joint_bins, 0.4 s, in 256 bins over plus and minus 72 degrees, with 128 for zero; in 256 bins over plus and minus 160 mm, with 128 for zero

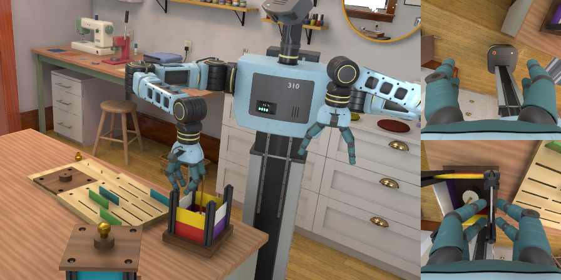R joints 93 48 -93 103 -89 88 -26, 476 -186 146, 0 1 -100, -16 -99 -1, 13, tips 19 -15 131, 19 15 131, -19 15 131, -19 -15 131. L joints 101 53 -76 122 -72 105 -18, 370 169 277, 0 0 -100, 0 -100 0, 112, tips 19 66 131, 19 -66 131, -19 -66 131, -19 66 131. Torso joints 719. Base. Camera 1513 147 712, -90 -24 -36, -28 96 8

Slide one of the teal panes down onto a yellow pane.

131 133 131 132 131 133 151 30 128 128 128 128 128 128 128 128 128 128 128 128 127 128 127 129 127 127 128 255 128 128 128 128 128 128 128 128 128 128 128 128 132 128 128 128
